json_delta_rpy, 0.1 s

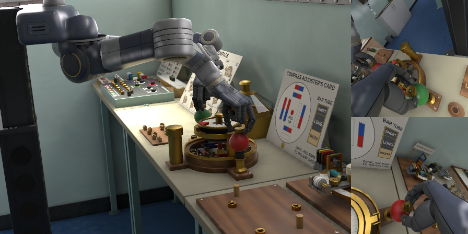R 498 -253 149, 0 -1 -100, 74 -67 0, 31, tips 15 24 124, 24 69 125, 6 70 125, -10 40 66, -22 39 59. L 494 62 148, 0 -1 -100, 57 82 -1, 31, tips 15 -24 124, 24 -70 126, 7 -70 125, -10 -40 66, -21 -39 60. Base. Camera -53 -1599 588, 25 93 -26, 96 -28 -6

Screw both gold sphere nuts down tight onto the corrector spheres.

{"right": {"position": {"x": 0.6, "y": 0.7, "z": 0.1}, "grip": 0.22}, "left": {"position": {"x": 0.4, "y": 0.3, "z": 0.4}, "grip": 0.22, "index": {"index_x": 0.0, "index_y": 1.0, "index_z": 0.1}}}
